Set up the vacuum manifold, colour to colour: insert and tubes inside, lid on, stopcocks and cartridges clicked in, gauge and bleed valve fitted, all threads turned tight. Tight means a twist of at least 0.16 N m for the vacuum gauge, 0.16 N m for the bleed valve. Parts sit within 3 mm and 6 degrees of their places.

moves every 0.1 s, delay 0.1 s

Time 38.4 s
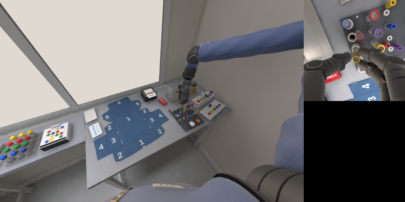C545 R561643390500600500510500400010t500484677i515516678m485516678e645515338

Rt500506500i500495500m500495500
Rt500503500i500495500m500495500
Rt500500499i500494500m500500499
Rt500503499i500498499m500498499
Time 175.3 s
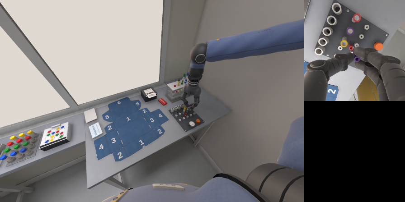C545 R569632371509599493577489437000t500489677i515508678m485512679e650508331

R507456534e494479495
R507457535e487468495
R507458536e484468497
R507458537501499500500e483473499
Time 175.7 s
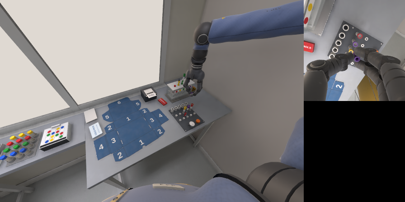C545 R573615385508599492577489437000t500489677i515508678m485512679e647498328

R508461538e478470499
R509462541e475471501
R509463542e476480506
R509467543e476488511
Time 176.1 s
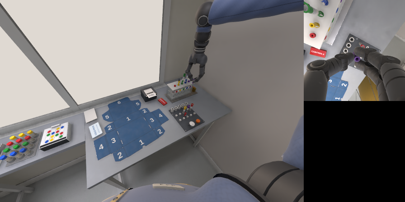C545 R577598403507599493577490437000t500489677i515508678m485512679e638484327

R510472545e474491515
R511480548501500500500e472496519
R511489551502500500500
R510506548
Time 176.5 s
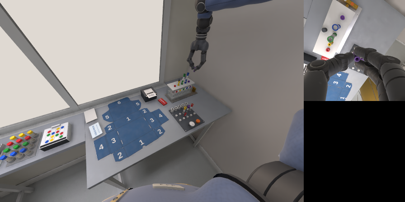C545 R582587422507600493577490437000t500489677i515508678m485512679e627480333

R509525540
R507540530
R504547519
R502546510
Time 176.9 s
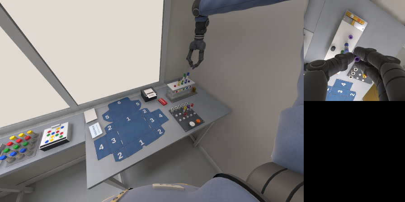C545 R587595440507600493577490437000t500489677i515508678m485512679e618486343

R501538503
R500529499
R498522499
R498514499
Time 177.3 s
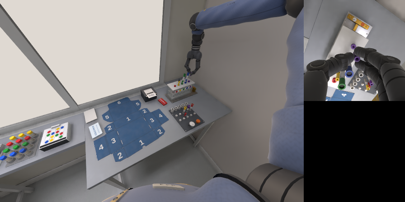C545 R588612443507600494577490437000t500489677i515508678m485512679e619496348

hold
R499500498
R499498498
hold
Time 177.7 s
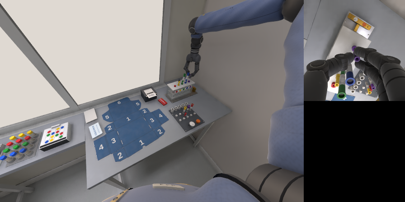C545 R588616443507600494577491437000t500489677i515508678m485512679e620498349

R499500499499500501500
R499505499498500502500
R500510499497500502500
R500513499497500502500
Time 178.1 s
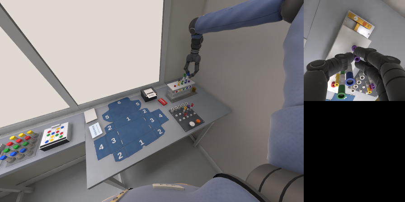C545 R588617443506600493577491437000t500489677i515508678m485512679e620499350

R499512499
R499508498
R499505498
R499504498
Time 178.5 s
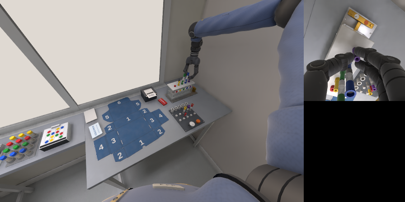C545 R588622443504599490577491437000t500489677i515508678m485512679e619502351

R499503498
hold
hold
hold
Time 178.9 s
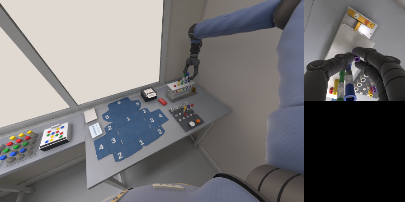C545 R588624443504599490577491437000t500489677i515508678m485512678e619503352

Ri500501500m500500499
Rt500497500i500505501m500503500
Rt500493500i500509500m500505500
Rt500492500i500509500m500506500
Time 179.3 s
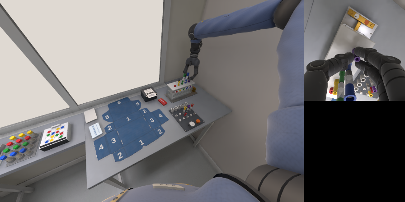C545 R588624443504599490577491437001t500488677i515510678m485513678e619503352

hold
hold
hold
hold
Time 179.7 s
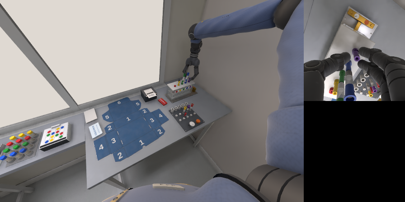C545 R588624443504599490577491437016t500480677i515518678m485518678e619503352

R499495499
R499489499
R501484497501500500500
R504481493503500501500
R509484490505500502500
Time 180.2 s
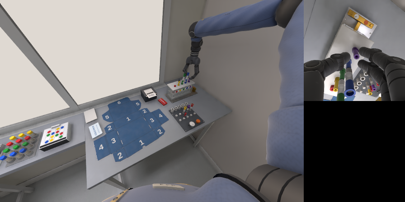C545 R588621443504599491577491437016t500480677i515518678m485519678e620502350

R512490488507500503500
R510497490506500503500
R505502494504500502500
R500507497
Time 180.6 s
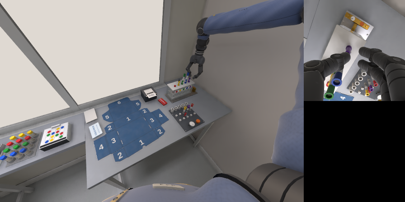C545 R592617440500600499578499437016t500480677i515518678m485519678e632500342

R498510499e503514504
R498512499e503518506
R500514499e504520506
R501515498t500497502e502519507
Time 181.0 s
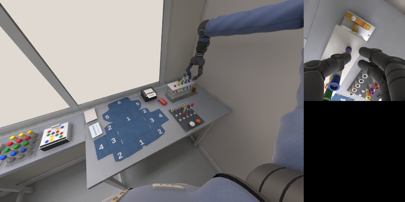C545 R592620440500600501578501437014t500483675i515518678m485519678e635504342

R502515498t500495503e499513506
R503509497t500494504
R504500496t500493504
R503487496t500493504
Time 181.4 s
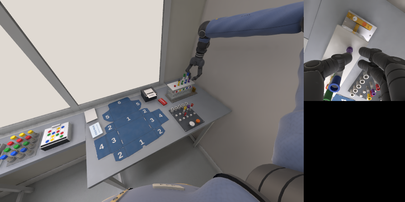C545 R592621441498600502578503437013t500484674i515518678m485519678e637507343

R501473497t500494503
R499469497t500499500
R498480497t500502499
Rt500503499
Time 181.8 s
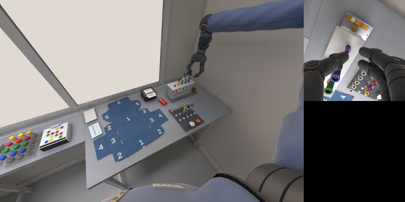C545 R593613439499600501578501437020t500477678i515518678m485519678e636502339

R499499499t500502499
hold
hold
R499492497
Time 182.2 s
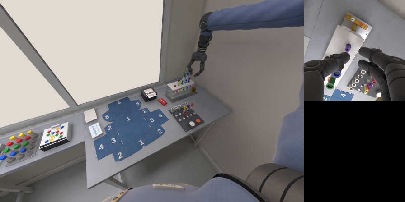C545 R593611439500600500578500437017t500480677i515518678m485519678e636502340

R498483495
R494475487500499499500
R491472477500498499500e503486490
R487480463499497499500e509488486
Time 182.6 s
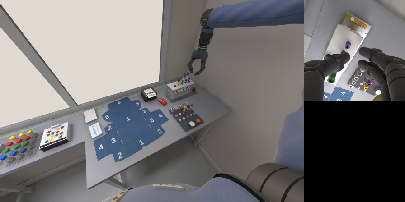C545 R592606437500600500578500437017t500480677i515518678m485519678e636499338

R483492454498495498500
R482505450498495498500
R482513450498495498500
R482519452498495498500e512506493
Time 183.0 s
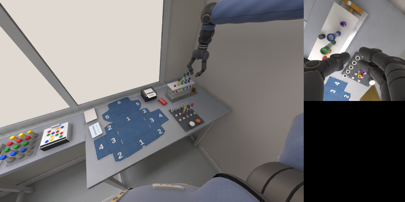C545 R586602420503600500582497442017t500480677i515518678m485519678e642495331

R482522453497495498500e509506496
R483524454497495498500e508509498
R483526455498495498500e508512499
R484529456498496499500e507513501
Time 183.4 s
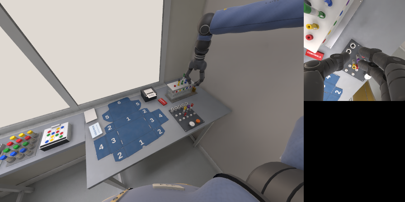C545 R578611401506600498585493448017t500480677i515518678m485519678e646497328

R485530458498496499500e505513503
R485532460498496499500e502514506
R485535461498496499500e500516508
R486536464499497499500
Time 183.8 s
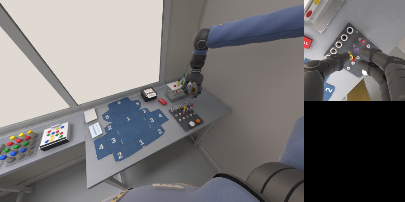C545 R572625384509600496588490454017t500480677i515518678m485519678e648502330

R489536469499497499500
R491532477499498499500
R494528484
R496521490500499500500e498512507
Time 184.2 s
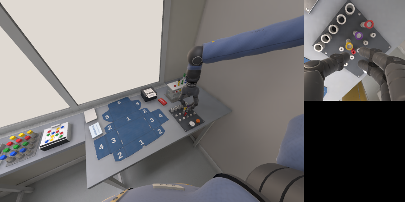C545 R567640371511599495590488458017t500480677i515518678m485519678e646508335

R498513495e500507503
R499505498
hold
hold
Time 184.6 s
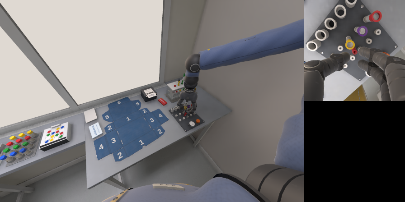C545 R567647369511599495590488459017t500480677i515518678m485519678e645511337

hold
R499503499
R499509499
R499515499
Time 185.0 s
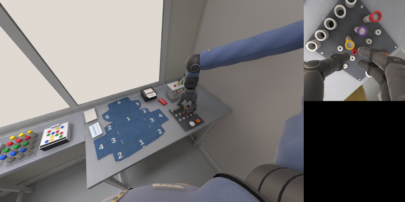C545 R567647369511599495590488459017t500480677i515518678m485519678e645512337

R499517499
R499514499
R499509499
R499504499
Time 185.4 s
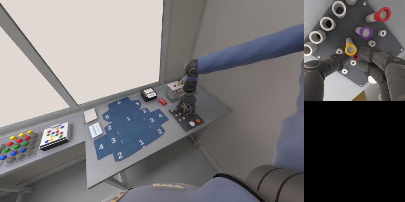C545 R567654369511599495590488459017t500480677i515518678m485519678e644516339

hold
hold
hold
Rt500505500i500495500m500495500
hold
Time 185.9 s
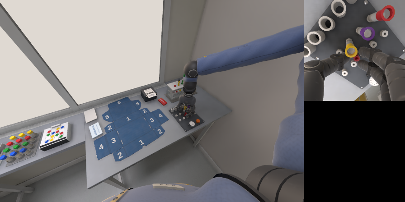C545 R567656369511599495590488459017t500480677i515518678m485519678e644517340

Rt500505500i500495500m500495500
Rt500505500i500495500m500495500
Rt500505500i500495500m500495500
Rt500505500i500495500m500494500
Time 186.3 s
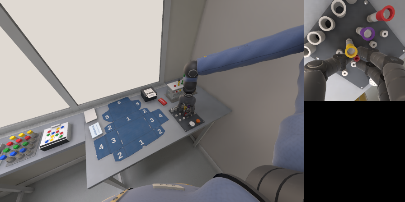C545 R567656369511599495590488459005t500486677i515513678m485513678e644517340

R499494499t500501500i500499500m500499500
R499487499m500499499
R499474499t500500499e505486491
R498461500500501500500e505480488
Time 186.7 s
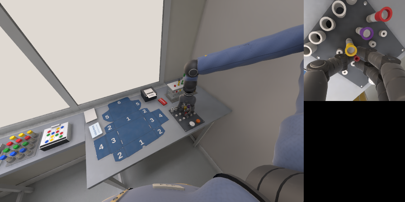C545 R567653369511599495590488459000t500488677i515510678m485511679e645516339

R497451504500503500500e505476486
R497445509499505500500e503476486
R495445517499508500500e499476489
R493448524500513500500e493478494
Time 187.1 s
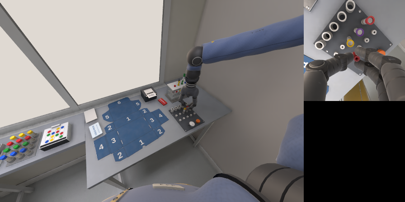C545 R566635371510599495589489455000t500488677i515510678m485511678e646505333

R491454531500516500500e489481500
R490462536500518500500e485486506
R490472538500520500500e482490510
R489480538500520500500e477485511
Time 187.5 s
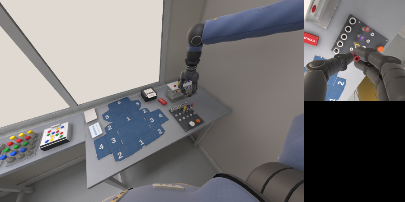C545 R563616384508599493577489437000t500488677i515510678m485511678e641497333

R489486537501520500500e474484511
R489491538501520500500e476492513
R490496537501520500500e480504516
R491500538501520500500e482509518
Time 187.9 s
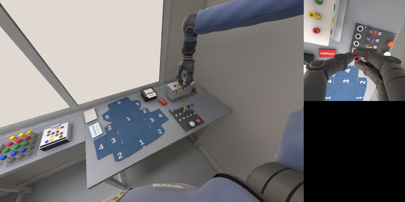C545 R560610400506599491555489417000t500487677i515510678m485511678e631491338

R491503538502520500500e481511519
R490505537502519500500e481513519
R490506533502517500500e482514518
R491508528501515500500e485514516
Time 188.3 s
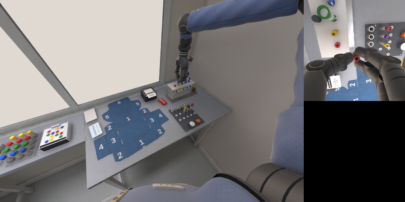C545 R556611417503599490529490405000t500487677i515510678m485511678e623494345

R494508520501511500500e488512513
R496507513501508500500
R498504506
R499501501501501500500
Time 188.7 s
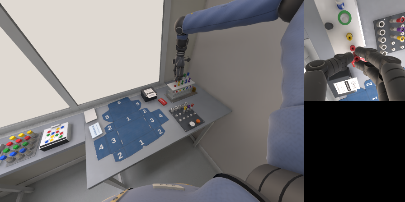C545 R554615427501600490512490401000t500487677i515510678m485511678e617498350

R499499499
hold
hold
R499504498500500499500
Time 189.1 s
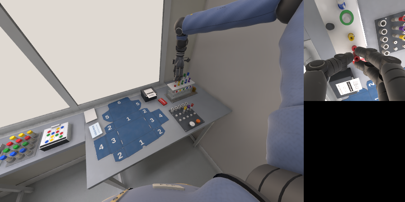C545 R554616428501600491511491401000t500487677i515510678m485511678e617499351

R498510498499501498500
R498513498499501498500
R499513499500500498500
R500511498
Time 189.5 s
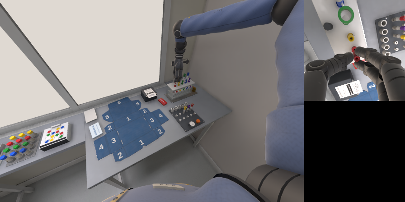C545 R554620427503599490510490401000t500487677i515510678m485511678e615501353

R499507498
R499504498500500500500t500501500
R499503499
hold
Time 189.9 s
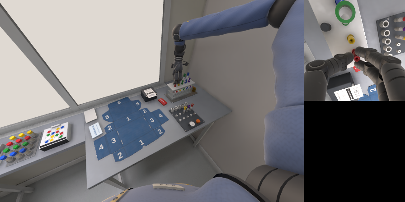C545 R554624427504599490510489401000t500487677i515510678m485511678e615503354

hold
hold
R499495498
R499490498
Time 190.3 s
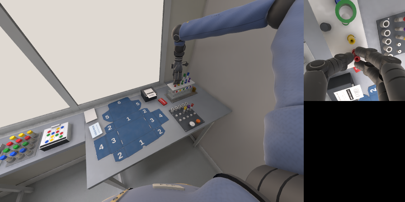C545 R554624427504599490510489401000t500488677i515510678m485510678e615503354

R499484499
R499481499
R499483498e495492499
R499489498
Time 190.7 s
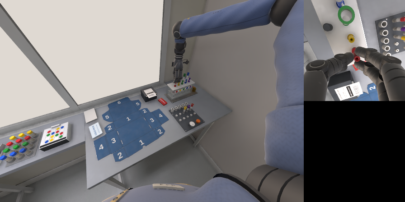C545 R554619427504599490510490401000t500488677i515510678m485510678e615501353

R499494499
hold
hold
R498498498
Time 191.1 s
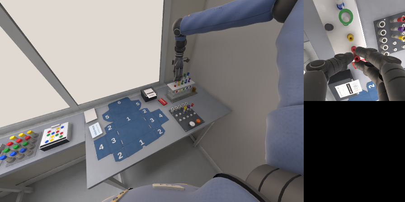C545 R554617427504599490510489401000t500488677i515510678m485510678e615498352

hold
hold
hold
hold
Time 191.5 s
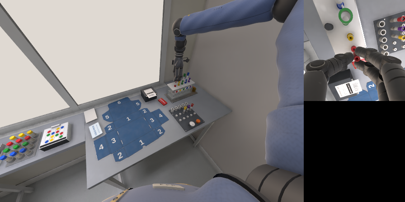C545 R554616427504599490510489401000t500488677i515510678m485510678e614498352

R499498498
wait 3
R498499499499500498500
R498501499499500495500
R497502499498500493500e473496510
R498502498498500491500e467492510
